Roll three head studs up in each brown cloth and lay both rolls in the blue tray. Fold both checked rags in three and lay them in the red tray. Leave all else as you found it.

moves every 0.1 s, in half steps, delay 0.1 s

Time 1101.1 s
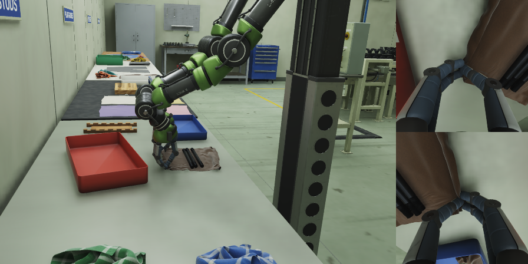C517 R466621588501600500400501504000t500495645i512504646m488505646e514520620 L472621545502600501589498546000t500505645i512495647m488495647e527516534

R508492503498502506500 L508490501497500508500
R508484503497502509500 L511482499497500509500
R509478503496500511500 L513476500496500511500
R511474504496500513500 L515472501496500513500
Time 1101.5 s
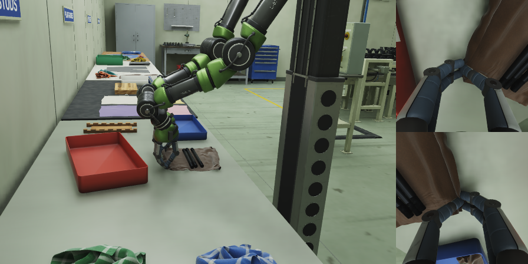C517 R466620588499600500400499505000t500495645i512504646m488505647e517522622 L473620545499600500589501546000t500505645i512496647m488495647e532520534

R513472504497500516500 L518470504494500517500
R518470504497500516500 L522470505492500516500
R522470505498500518500 L525470506492500518500
R523470506498500518500 L527470507494500519500
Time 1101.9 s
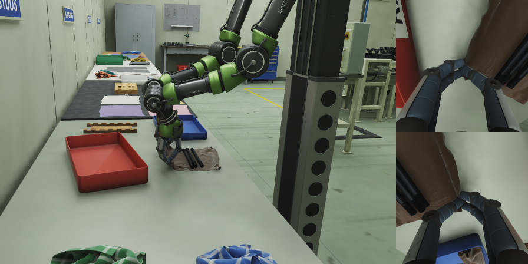C517 R467616588492600498400492505000t500495645i512504646m488505647e526526626 L475616545491600497588509546000t500505645i512496647m488495647e544525534

R526470504500500519500 L530472506494500519500
R528472505498500518500 L530474506494500517500
R530474506498500518500 L532476506495502515500
R529478508498500518500 L532478506495502515500
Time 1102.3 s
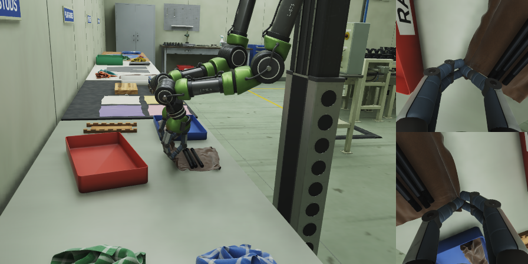C517 R471612589482598497402482505000t500495645i512504646m488505646e537529631 L479611546481598494587520545000t500505645i512496647m488495647e556529534

R532480506498500518500 L534480507495502515500
R532482506499500516500 L535482507493500515500
R529484508499500515500 L531486508494500513500
R525486506501500511500 L525488506496500511500
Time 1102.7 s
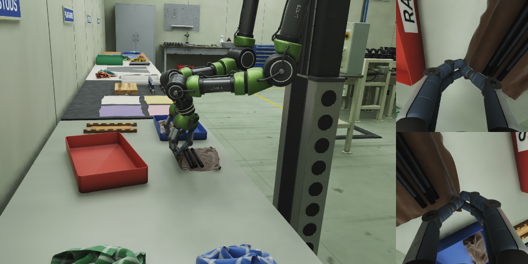C517 R476608590472596496404472505000t500495645i512504646m488505646e548531636 L484608547473596491585529544000t500505645i512496647m488495647e569531533

R518492504500500506500 L518492504
hold
hold
hold
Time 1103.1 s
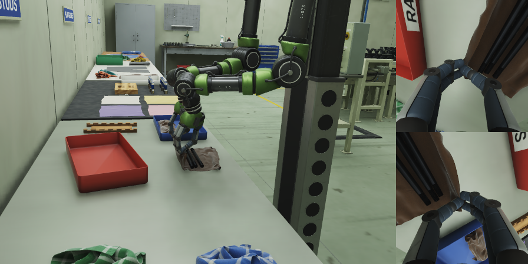C517 R478607591468595496405468505000t500495645i512504646m488505646e551531638 L486607547469594490584532543000t500505645i512496647m488495647e572531533

hold
R508498503499498504500 L508500503499500502500
R513498504499498508500 L516500503496500505500
R523498506500498513500 L525500506495500509500
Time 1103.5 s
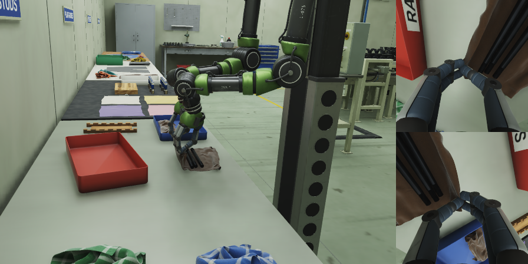C517 R478607591467594496406468505000t500495645i512504646m488505646e552531639 L486607547468594490584533543000t500505645i512496647m488495647e574531533

R530498506501500517500 L532498506494500513500
R534498507500500519500 L535498507495500515500
R535498507500498519500 L537498508495500515500
R535500507498498518500 L537500510495500515500
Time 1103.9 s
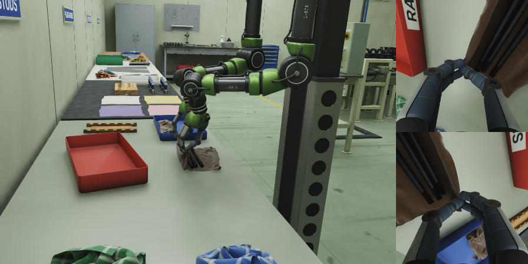C517 R482607591461592496408461504000t500495645i512504646m488505646e557531642 L490607548464592487582538542000t500505645i512496647m488496647e579531532

R534500507498498518500 L537500510494502517500
R534504507498498518500 L537504508494502517500
R534508507498498518500 L537506508494502517500
R534512507498498518500 L537508508492500516500
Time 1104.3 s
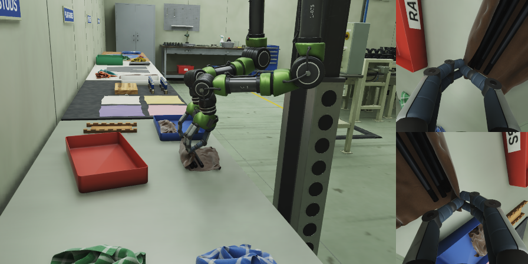C517 R487607592451587495413451504000t500495645i512504646m488505646e565530649 L496607550455588484578548541000t500505645i512496647m488496647e590530528

R534516507498500518500 L539512509492500516500
R532516506500500519500 L537514510492500516500
R530516506501500517500 L535516509493502515500
R526516504501500515500 L531516508493502515500
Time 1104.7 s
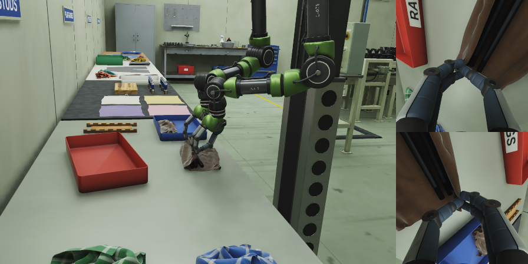C517 R492609594443582493418443504000t500495645i512504646m488505646e570528655 L502609551447583481574555539000t500503644i512495647m488499645e596529525

R522516503502500513500 L529514508494502513500
R520514502503500511500 L527514507494502513500
R518514502501502509500 L525514508494502511500
R518514502501502509500 L523514508494502511500
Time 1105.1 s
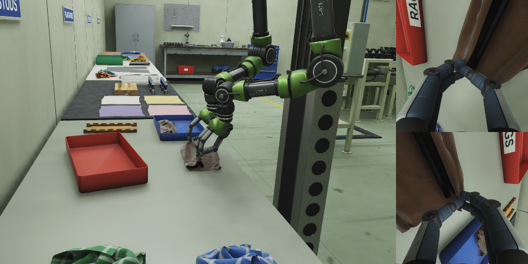C517 R495611594438578491422438503000t500495645i512504646m488505646e572527659 L505611551442579481571560537000t500503644i512495647m488499645e599528522

R515514501501502509500 L521514507494500511500
R515514501502502507500 L521514507494500511500
R515514501504502508500 L519514506495500509500
R515512501502502507500 L517514506493500508500
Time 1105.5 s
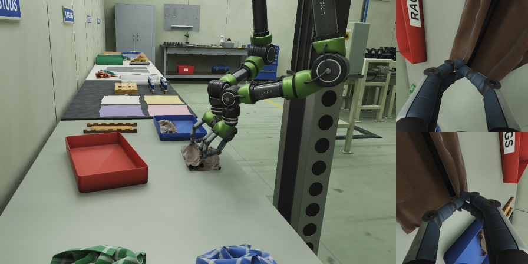C517 R498613595434574491425434503000t500495645i512504646m488505646e572527662 L508613552438576480567565536000t500503644i512495647m488499645e601527519

R515512501 L517514506494500506500
R513510500503504505500 L515512505494500506500
R511508499 L516512503
R509506499 L511510504
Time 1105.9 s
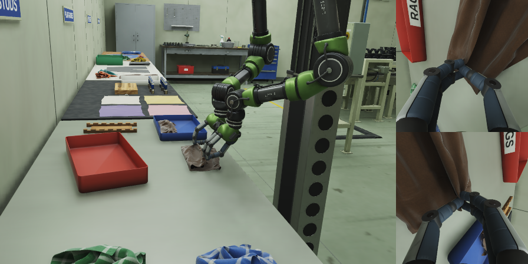C517 R500616596431572490428431503000t500495645i512504646m488505646e571526665 L511615553435573479565568534000t500503644i512495647m488499645e602527516

R506506500504504501500 L509508503
R504504499
L503502503496498501500
hold
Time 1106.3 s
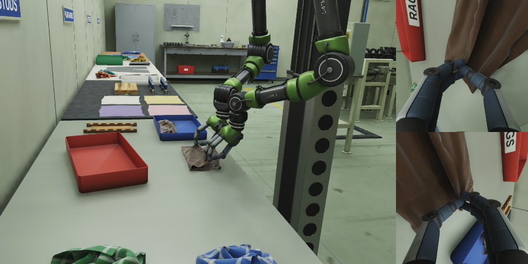C517 R501616596430571491428430504000t500495645i512504646m488505646e571526665 L513616553434572479564569534000t500503644i512495647m488499645e602526515

L499500502
hold
hold
R500502500501498498500t500519490i500486493m500485493 L498502499497502501500t500482490i500516492m500511494
R500504500498496499500t500507495i500496496m500495496 L499504497499506504500t500495496i500505496m500501498
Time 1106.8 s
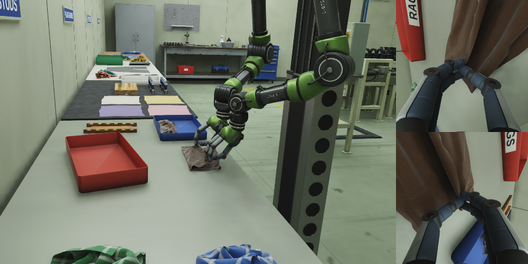C517 R501617596430571491428430504000t500495645i512504646m488505646e571526665 L513617553434572479564569534000t500503644i512495647m488499645e602526515

Rt500493500i500508500m500507500 Lt500509500i500493499m500489501
Rt500488501i500512501m500511500 Lt500515501i500488500m500487501
Rt500486502i500513502m500513501 Lt500516502i500487501m500488502
Rt500492501i500508501m500508501 Lt500509501i500492501
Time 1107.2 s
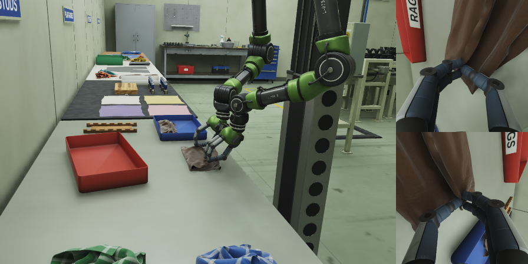C517 R501617596431571489428430503003t500490645i512510646m488510646e571526665 L513617553432571480564570532002t500510644i512491646m488491646e603526515

Ri500503500m500503500 Lt500502500i500497500
hold
Rt500501500i500499500 Lt500499500i500501500m500499500
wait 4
R498500499 L499502502
hold
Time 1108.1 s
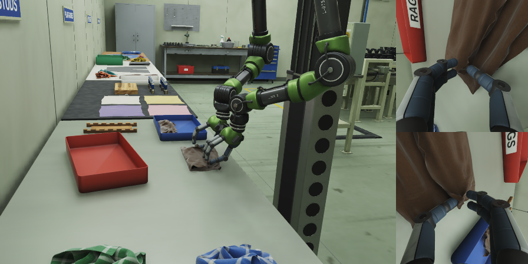C517 R501617596431571489428430503017t500483646i512516647m488517646e571526665 L513617553432571480564570532017t500518645i512484647m488484647e603526515

hold
L500500500
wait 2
R506500502 L504500499
R509500503 L510500501502500501500
R515500507 L516500501
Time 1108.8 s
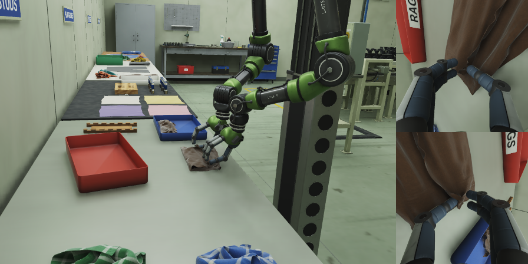C517 R501617596431571489428430503017t500483646i512516647m488517646e571526665 L513617553432571480564570532017t500518645i512484647m488484647e602526515

R521500507 L522500503
R525500508500498500500 L527500502
R527500509498498499500 L528500503503502499500
R527500509 L527500502
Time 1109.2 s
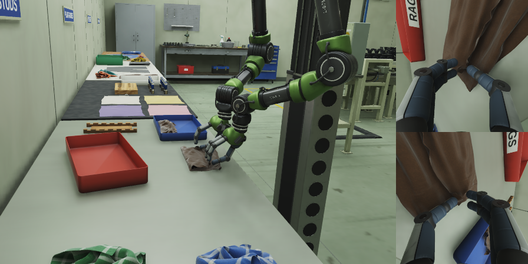C517 R504617597431571489428430503017t500483646i512516647m488517646e571525667 L515618553432571481564570532017t500517645i512484647m488484647e603526513

R527500509 L526500504
R523500508 L522500503502500501500
R517500506 L520500502
hold
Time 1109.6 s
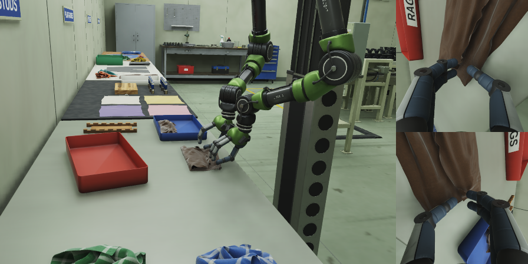C517 R508617598431571488428431503017t500483646i512516647m488517646e571524671 L519618554432571482564569533017t500517645i512484647m488484647e604525510

R506500502
hold
hold
hold
